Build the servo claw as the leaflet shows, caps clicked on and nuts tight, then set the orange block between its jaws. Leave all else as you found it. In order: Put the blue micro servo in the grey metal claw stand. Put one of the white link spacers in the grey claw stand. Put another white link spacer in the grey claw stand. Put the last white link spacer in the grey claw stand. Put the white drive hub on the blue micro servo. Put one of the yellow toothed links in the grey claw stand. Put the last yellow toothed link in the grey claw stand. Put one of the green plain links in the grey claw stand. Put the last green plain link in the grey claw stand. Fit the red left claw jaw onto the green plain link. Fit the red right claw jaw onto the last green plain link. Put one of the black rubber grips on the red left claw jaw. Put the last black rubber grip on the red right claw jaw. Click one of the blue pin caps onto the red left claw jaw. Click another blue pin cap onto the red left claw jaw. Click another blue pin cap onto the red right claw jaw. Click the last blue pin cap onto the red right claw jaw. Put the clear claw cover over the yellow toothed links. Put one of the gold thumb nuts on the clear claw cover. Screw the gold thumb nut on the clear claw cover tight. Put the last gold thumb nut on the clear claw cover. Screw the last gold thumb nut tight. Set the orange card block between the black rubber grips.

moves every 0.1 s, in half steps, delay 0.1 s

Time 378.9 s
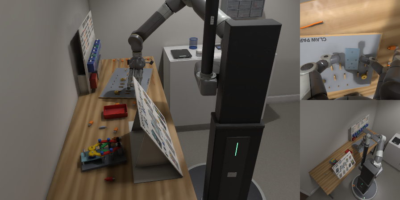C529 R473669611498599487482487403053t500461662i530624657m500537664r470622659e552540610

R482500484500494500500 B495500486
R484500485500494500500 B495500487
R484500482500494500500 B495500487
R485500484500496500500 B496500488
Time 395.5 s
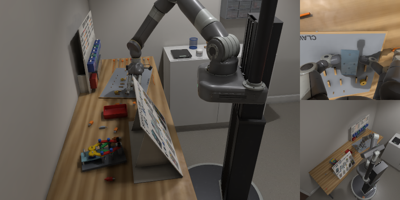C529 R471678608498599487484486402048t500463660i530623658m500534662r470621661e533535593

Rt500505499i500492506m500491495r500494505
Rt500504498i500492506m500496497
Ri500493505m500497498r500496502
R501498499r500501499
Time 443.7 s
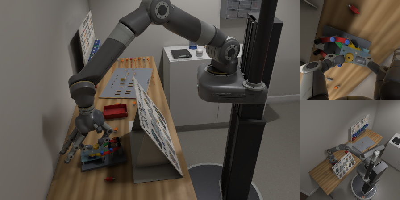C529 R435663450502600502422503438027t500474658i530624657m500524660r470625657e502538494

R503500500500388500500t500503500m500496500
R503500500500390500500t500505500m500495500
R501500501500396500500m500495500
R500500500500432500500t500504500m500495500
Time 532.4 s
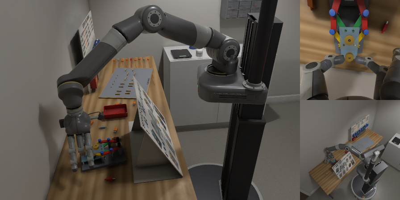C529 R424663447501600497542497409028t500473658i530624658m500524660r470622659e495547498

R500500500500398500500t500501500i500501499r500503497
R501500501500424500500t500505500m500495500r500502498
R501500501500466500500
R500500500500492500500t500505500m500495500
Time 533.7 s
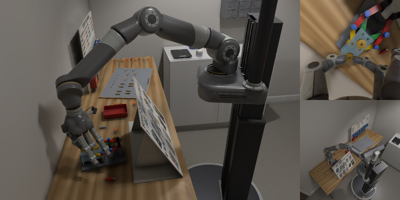C529 R424663446502600498575497434017t500477658i530619662m500518660r470616664e493549500

R500502500500562500500
R500502500500562500500t500506497i500497502m500491496r500502498
R500502500500562500500
R500502500500562500500t500507497i500497503m500490495r500499501
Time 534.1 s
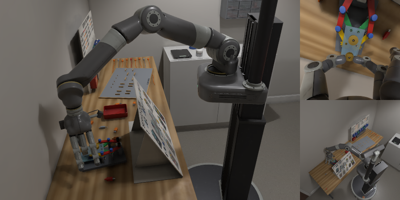C529 R424663446501600497530497405017t500477658i530615664m500518660r470618662e495547497

R500500500500546500500i500497502m500490495r500496503
R500500500500522500500
Rt500508496i500497502m500488494r500498502
Rt500509496r500497502
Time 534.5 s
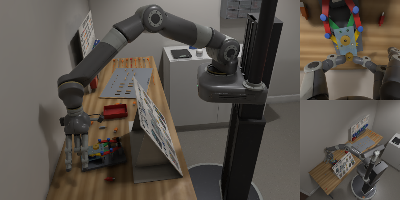C529 R423663446500600497503497400017t500477658i530612667m500517660r470615665e496546495

Rt500509495i500498502m500487493
R500502500500516500500
R500502500500544500500t500510495i500497502m500485493r500497502
R500502500500546500500
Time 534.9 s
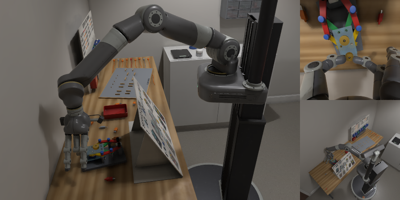C529 R423663446500600497494497400017t500477658i530610668m500518660r470612667e496546495

R500502500500524500500t500511494i500498501m500483491r500496502
Rt500512493i500497501r500497502
Ri500497502m500482490r500496502
Rt500513493i500497502m500481489r500496502
hold
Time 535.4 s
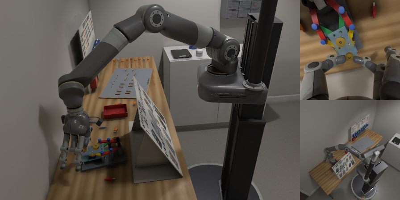C529 R423663447499600497479497402017t500477659i530606671m500518661r470607670e497545494

Rt500514492i500497501m500480488r500497502
Rt500507497i500499500m500489495r500499500
Rt500499500i500502499m500499500r500501499
Rt500498500m500501500r500502499
Rt500497500m500503500
R500502500500476500500t500496500m500505500
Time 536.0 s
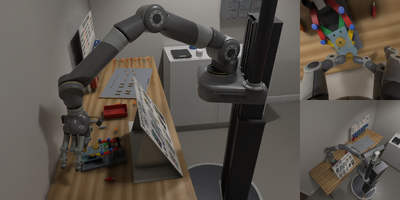C529 R423663446499600497478497402018t500476658i530606671m500518660r470605671e497545494

R500500500500436500500t500495500i500505497m500507500r500505497
R500500503500410500500t500497500i500512492m500504500r500512492
R501500501500400500500t500500499i500514490r500514490
R500500500500422500500t500508499i500514489m500494499r500514489
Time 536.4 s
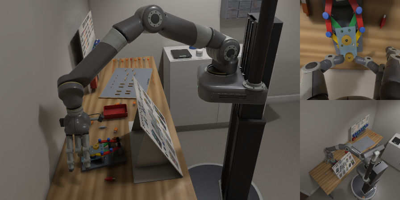C529 R424663446500600497520497402028t500472658i530611668m500524661r470610668e495547497

R500498500500464500500t500507500
hold
Rt500499500m500495500
Rt500501498i500499500m500496498
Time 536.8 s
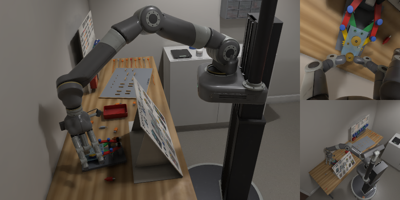C529 R423663447501600498553497415018t500477658i530624657m500519660r470624657e494548499

Rt500507495i500496503m500486493r500495504
Rt500514492i500493506m500479487r500493506
Rt500516491i500492506m500476485r500492506
R500500500500516500500t500517491i500492506m500474485r500492506
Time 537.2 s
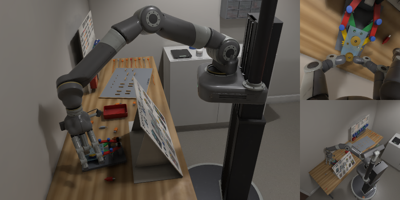C529 R424663446501600498553497415018t500477658i530621660m500518660r470620660e494548499

R500500500500544500500i500492506r500492506
R499500501500562500500i500492505m500474484r500492505
R499502501500568500500i500492505r500492505
R500502500500554500500t500517490i500492505r500492505
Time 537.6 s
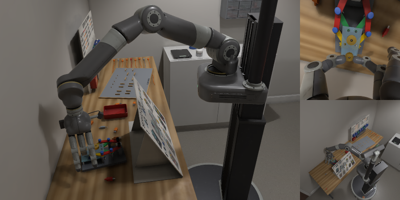C529 R423663446501600498528497404018t500477658i530611668m500518660r470611667e495547497

R501502501499526499500i500492505r500492505
R500502500i500492505r500492504
Ri500493504r500491504
hold
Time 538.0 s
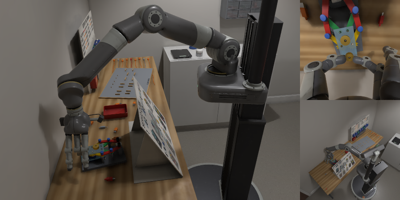C529 R423663446501600497504497400017t500477658i530601674m500518660r470601673e496546496

R500502500500516500500
R500502500500544500500
R500502500500546500500
R500502500500524500500
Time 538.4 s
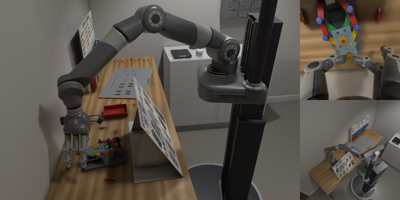C529 R423663446500600497488497401016t500478658i530597676m500517660r470595676e496546495

hold
hold
Rt500513493m500480488
Rt500504498m500493497
R500502500500500500500t500499500m500501500
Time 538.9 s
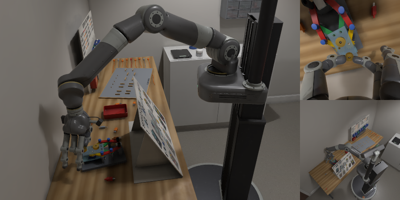C529 R423663446500600497478497402016t500478658i530597676m500517660r470595676e497546494

R500502500500492500500t500498500m500502500
R500502500500458500500t500496500m500504500
R500500500500420500500t500495500m500505500
R501500501500402500500t500495500i500513492m500506500r500513493
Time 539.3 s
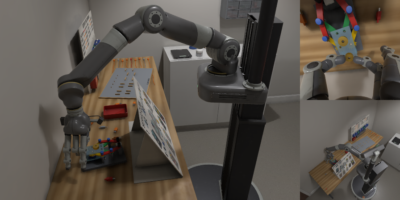C529 R423663446500600497501497400021t500475658i530597676m500520660r470595676e496546495

R501500501499406501500t500507500i500528481m500495500r500530481
R500498500499442501500t500508500m500495500
Rt500507500
Rt500505500m500499500
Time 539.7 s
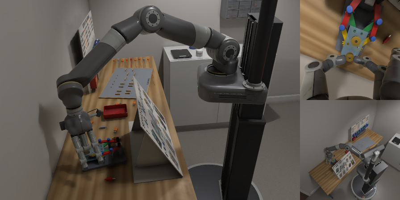C529 R424663447501600497553497416017t500478658i530622659m500519661r470622659e494548499

Rt500502498i500499500m500494497r500499501
Ri500498502r500496504
R501502499500506500500i500497503r500495504
R500500500500532500500i500495504
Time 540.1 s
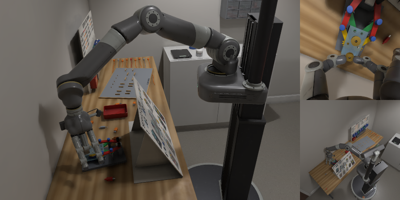C529 R424663447501600497553497415017t500478658i530623658m500518660r470622659e494548499

R500500500500562500500t500503498i500497502r500497502
R500500500500574500500t500504498i500498502m500493497r500496503
R500500500500570500500t500505497i500496503r500496503
R500502500500544500500t500506497i500494504m500492496r500496503
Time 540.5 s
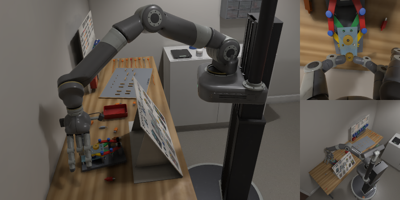C529 R424663446500600497504497400018t500477658i530619662m500518660r470617663e496546496

Rt500507497i500497502m500491496r500496503
Ri500497502m500490496
Rt500508497i500497502m500489495r500497502
hold
Rt500509496i500497502m500488494r500497502
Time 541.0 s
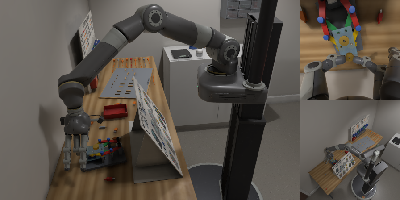C529 R423663447500600497497497400017t500477658i530612666m500518660r470612667e496546495

R500502500500504500500i500497502m500487493r500497502
R499502499500528500500
R499502499499550499500t500510495i500497502m500485492r500497502
R500500500499538499500
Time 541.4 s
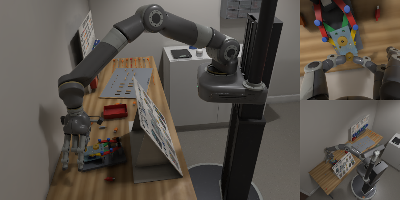C529 R423663447499600497483497402016t500478658i530610668m500517660r470609668e497546495

R501500499500514500500t500511494i500497502m500485492r500497502
Ri500497502m500483491
Ri500497502r500497502
hold
Rt500513493i500497501m500481490r500497501
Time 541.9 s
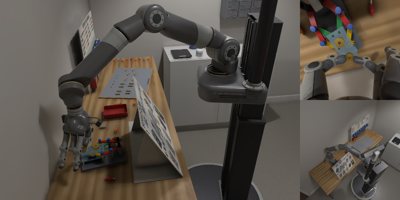C529 R423663447499600497472497404016t500478658i530605671m500518660r470605671e497545494

R500502500500506500500
R500502500500530500500t500513492i500498501m500480488r500498501
R500502500500552500500t500514492i500498501m500479488r500498501
R501502499500540500500
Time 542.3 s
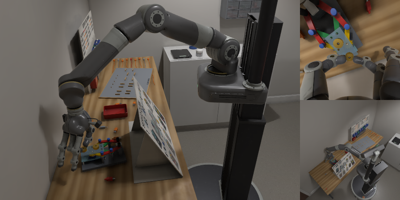C529 R423663447499600497459497409017t500477658i530603672m500518660r470603672e498545493

Rt500515491i500497502m500478487r500497502
Rt500516491m500477486r500497502
Rt500516490i500497502m500476485r500497502
hold
Rt500517490i500497501m500475485r500497501
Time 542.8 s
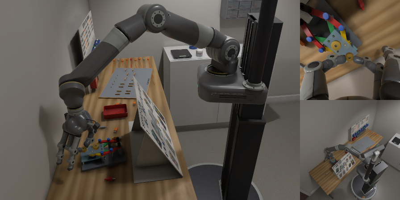C529 R423663447498600497449497414017t500477659i530599675m500518661r470599675e498545492

Rt500513493m500480489r500498501
Rt500505498i500501500m500493497r500501500
Rt500499500i500502499m500501500r500502499
Rt500498500m500502500
Rt500496500m500504500
Rt500495500m500505500
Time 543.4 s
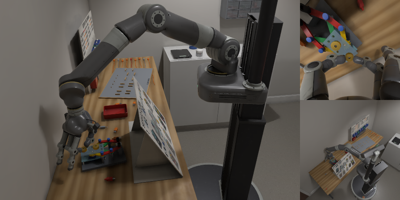C529 R423663446498600497449497414021t500476658i530599674m500520661r470599675e498545492

R499500501t500495500m500504500
Rt500498500i500506497m500503500r500506497
R499496501t500502500i500514492m500501500r500515491
R501482499i500516490r500518488
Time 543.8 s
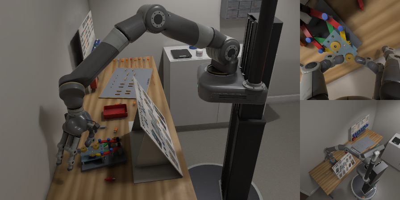C529 R423663446498600497448497414028t500472658i530604671m500524661r470605671e498545492

R507468493500502500500i500516489m500499499r500516489
R528474471500510500500i500513490r500512491
R549488447501516499500i500509493r500508494
R564500428501520499500i500505496
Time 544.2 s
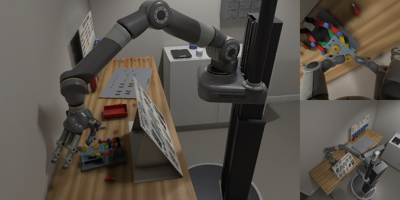C529 R427658442498600497444497417025t500474658i530621660m500523660r470621660e501541491

R571508421501522499500t500501499i500503498r500502498
R573510419500522500500
R573510419500522500500
R575512420501524499500
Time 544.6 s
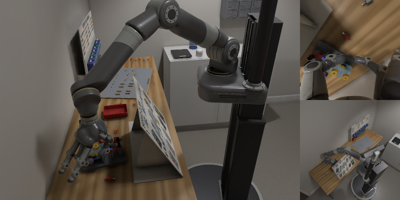C529 R443660425498600498431498428025t500475658i530624657m500523660r470624658e508538481

R574512418501524499500i500501499
R573512419500522500500
R574510421500522500500
R575510422499522499500i500502498
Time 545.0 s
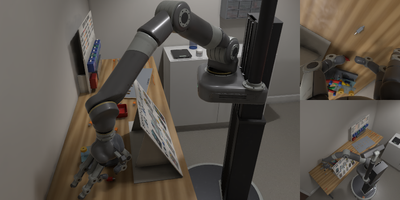C529 R462663405499600500417499444024t500475658i530623658m500523660r470624657e519540466

R575510420499522499500
R577510421500522500500
R578510425500520500500
R578508425499520501500e550516451
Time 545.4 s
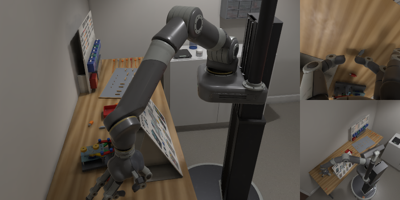C529 R477665389499600500410499457024t500475658i530623659m500523660r470624657e525542458

R579510427499520501500
R582510427499518501500
R582508430499518501500
R582508433500516503500
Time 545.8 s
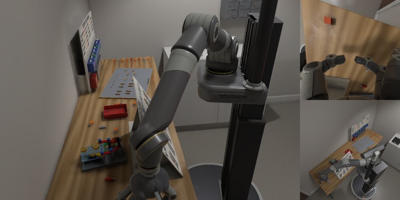C529 R494667373498600499404498471024t500475658i530623659m500523660r470624657e536546448

R580508437498514504500
R569506448497512503500
R552504463499510501500
R535502476499506501500
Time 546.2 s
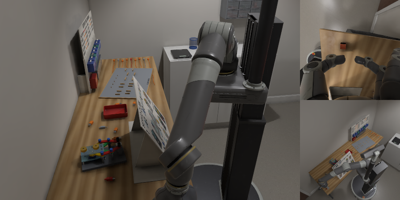C529 R511668360496600499402496482024t500475658i530623659m500523660r470624657e547551441

R523502484499502501500
R513500491500502500500
R507500496
hold
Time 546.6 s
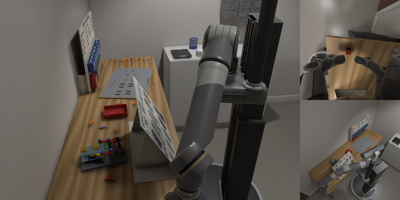C529 R515669357495600499401495484024t500475658i530623659m500523660r470624657e551554439

R503500500
hold
hold
hold
R500510500500502500500
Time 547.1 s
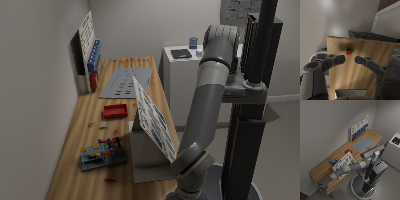C529 R516669357495600499401495484024t500475658i530623659m500523660r470624657e551554439

R501524501499504501500
R501532501499504501500
R500532500500502500500
R499526501
